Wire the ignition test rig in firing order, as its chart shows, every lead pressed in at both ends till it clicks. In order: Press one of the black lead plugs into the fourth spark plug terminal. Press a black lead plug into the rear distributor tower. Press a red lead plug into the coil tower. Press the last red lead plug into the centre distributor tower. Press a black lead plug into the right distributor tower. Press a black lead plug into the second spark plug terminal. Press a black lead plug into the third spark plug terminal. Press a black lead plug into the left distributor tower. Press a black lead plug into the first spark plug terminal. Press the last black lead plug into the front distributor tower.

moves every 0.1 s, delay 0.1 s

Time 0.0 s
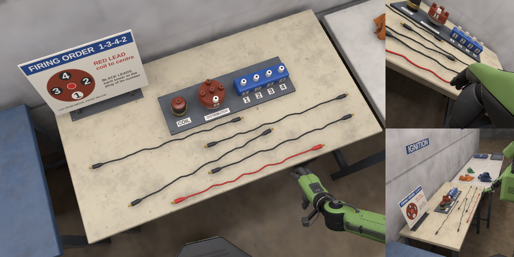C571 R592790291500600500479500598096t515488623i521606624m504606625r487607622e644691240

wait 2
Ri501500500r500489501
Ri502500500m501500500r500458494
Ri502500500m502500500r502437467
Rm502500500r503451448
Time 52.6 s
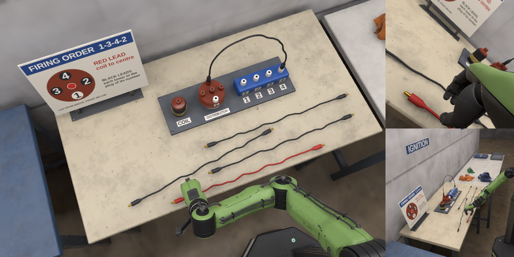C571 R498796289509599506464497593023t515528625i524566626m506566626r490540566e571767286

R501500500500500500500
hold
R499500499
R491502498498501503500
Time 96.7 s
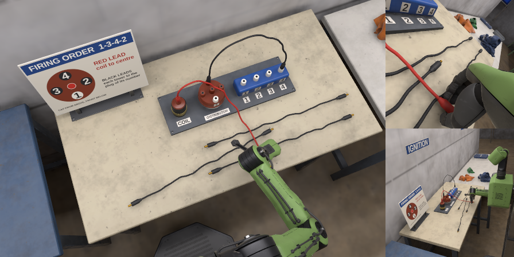C571 R566807327503600494580501559023t515527624i523566625m506566626r490540566e586763253

hold
hold
Ri501501501
Rt500504500i500496500m500494499
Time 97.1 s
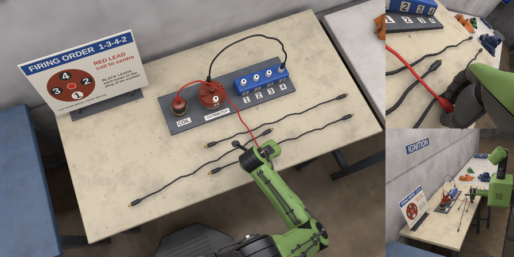C571 R567807327503600495580501559023t515527624i523565625m506566626r490540566e586763253

hold
Rt500504500i500495500m500495500
Rt500504500i500495500m500496500
Ri500494500
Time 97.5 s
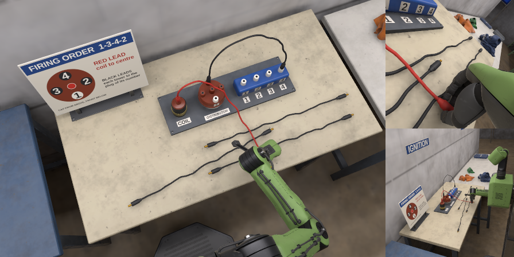C571 R567807327503600495581501559015t515531624i523564626m507560625r490540566e586763253

Rt501500500i500497499m500499500
Rt501514496i499490497m499492497r500500499
Rt503529488i498483494m499485493r500500497
Rt505540479i496478491m498480489
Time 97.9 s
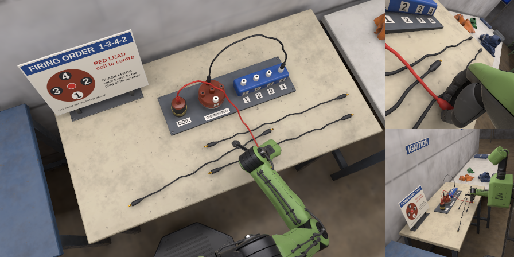C571 R567807327503600495581501559011t515533624i524561625m506558625r490540565e587763253

Rt505538480r500500497
Rt505536481i497480492m497482490r500500497
Rt504534483i500482493m496483491
Rt504532485i500484493m496484492r500500497
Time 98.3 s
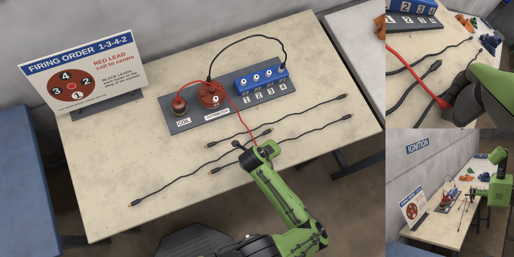C571 R566807327503600494580501559009t516534624i521559625m509558625r490540561e586763253

Rt503528487i499485494m496486493
Rt502525489i497487495m497487494r500501497
Rt503523491i498488496m499488495
Ri498489496
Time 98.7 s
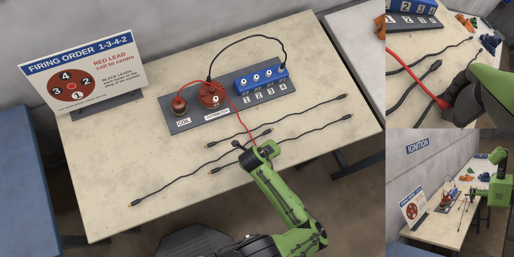C571 R566807327502600494580501559010t515534624i523559625m507558625r490541558e586763253

R500495501501497499500r500501499
R498483503505494499500
R494469508510491499500
R489462513515488501500i498488495r500502499
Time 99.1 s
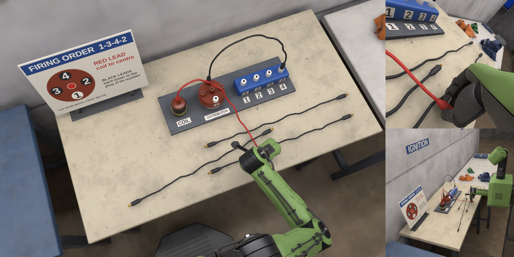C571 R566803328504600499577498564010t515534624i524559625m506558625r490542556e588762253

R483460520519484504500
R480462526521483506500t503525490i498487495m499488494
R477466531521483509500
R475470533520483511500
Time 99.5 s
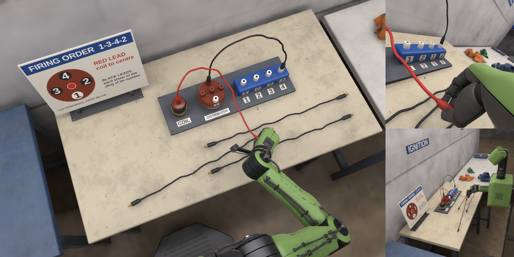C571 R559787338495597525562483576010t515533624i523559625m506558625r490544556e598753254

R474473535519483514500
R474475536517484517500
R475479535516485520500
R477481534514486522500
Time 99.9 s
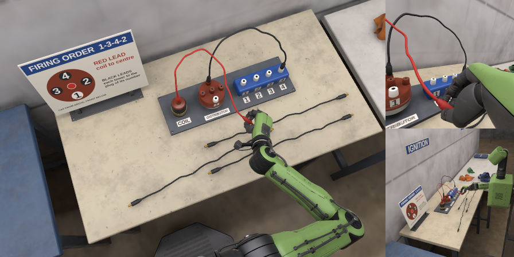C571 R547776353469584545548474583010t515533624i524559625m506558625r490544555e604744258

R480485531512488524500
R481488529511490526500
R481491526510493527500
R481493524508496528500
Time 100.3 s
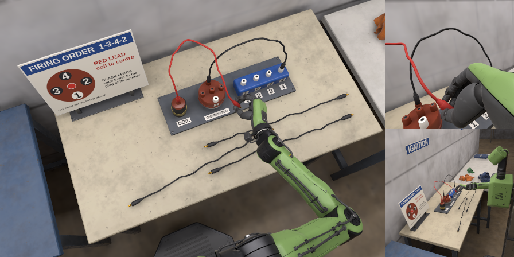C571 R538769365436560549543475587010t515533624i524559625m506558625r490544555e603744261

R481496524507499528500
R480498524505501528500
R478500524504502526500
R476502522502503523500t504526490i497486495
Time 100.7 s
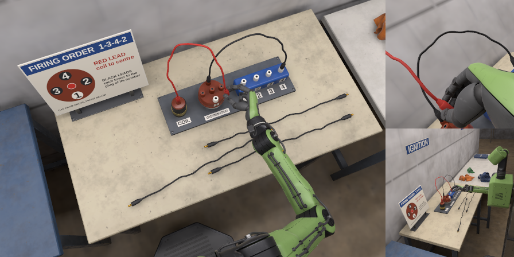C571 R530766374419526552550485585010t515533624i524559625m506558625r490544555e590757262

R477505520500503519500
R479507516498503515500
R485506511498503508500
Rt503524491i499487495m500489495
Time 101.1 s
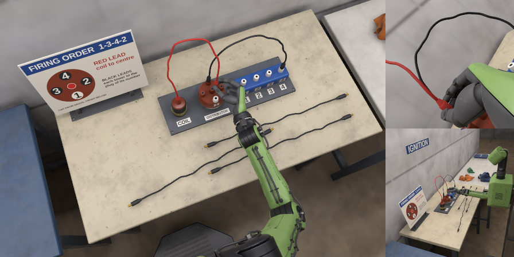C571 R521768382417505555555499583010t515533624i522559625m506558625r490544555e573767266

hold
R501499499500500500500t503523491i499488495m499490495
Rt503522492m498491496
Ri498489496m498492496
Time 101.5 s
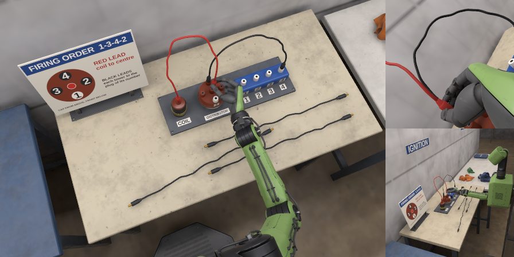C571 R520768383417505556556500583010t515533624i523559625m507558625r490544555e570769267

Rt503523491m499491495
R500500500i498488496m499490495
Rt503524491
R500501500t503526490i499486495m499489495
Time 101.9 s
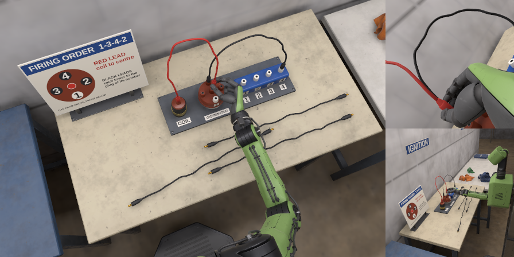C571 R520768383417505556556500583010t515533624i522559625m507558625r490544555e570769267

R497506502501500498500
R495511504502500496500
R496513503502500497500t503524490m498490495
R499512501
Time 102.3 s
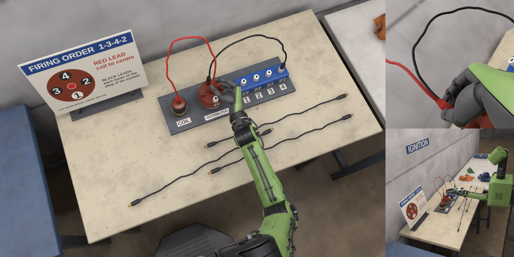C571 R519771384417507556556496583010t515534624i523559625m508558625r490544555e568769267

R500510500t503522491i498488495
R500508500
R500506500t503523491i498487495
R500505500t504526490i498486495m500489495
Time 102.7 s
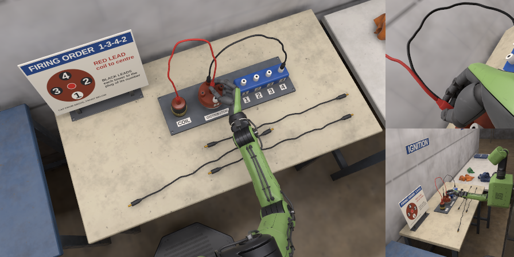C571 R519775384417506556556496583010t515533624i523559625m506558625r490544555e566770267

R500504500t504528489i498485494m499488494
R500503499
Rt504526490m499489495
R499502500
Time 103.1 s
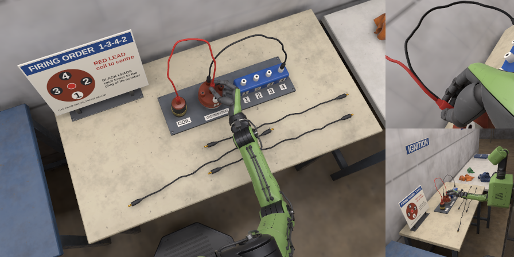C571 R519776384417506556556496583010t515534624i523559625m506558625r490544555e565770267

Rt503524491i497487495
Rt503523491m498490495
Rt503522492i498488495m498491496
Rt503521492i499489496
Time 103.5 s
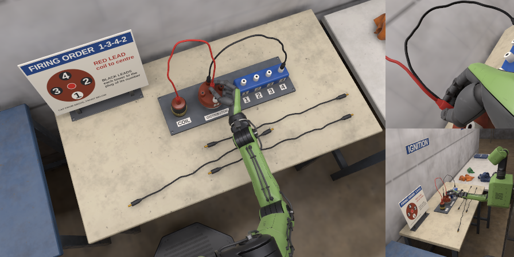C571 R519776384417506556556496583010t515534624i522559625m507559625r490544555e565770267

R500502499t504528488i498485494m499487494r500499501
R499505499502499498500t506538480i497479490m498482490
R499508499503499497500t506539479i497478490
R500511500t506539479i497477490m497481490
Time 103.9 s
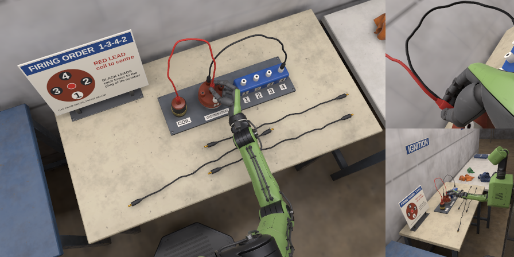C571 R519777384417506555555493583009t516534624i523559625m509558625r490543556e565770267

R500511500r500500499
R501513500m498479489
R501516499t504536481m502476486
R501517499
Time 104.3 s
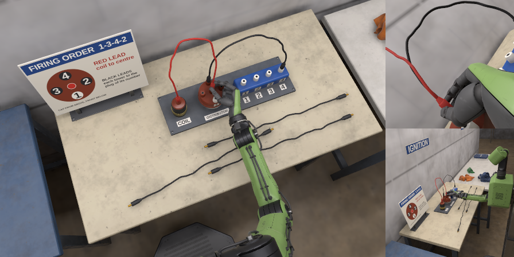C571 R519778384417506555555491583008t519536623i520561626m505558625r490543556e564771268

R500516500t499536481i500476489m498480489
Rt501537480i500478490m497479489
R500515499
hold
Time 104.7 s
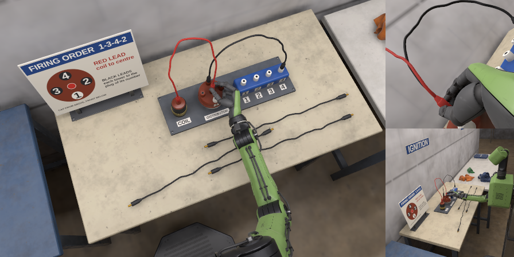C571 R519780384417505555555490583008t521536624i522561626m507559626r490543555e563771268

hold
hold
R500510500
R500507500t499520492i499488496m498489495
R500502500499500500500t499500500i500499500m500499500
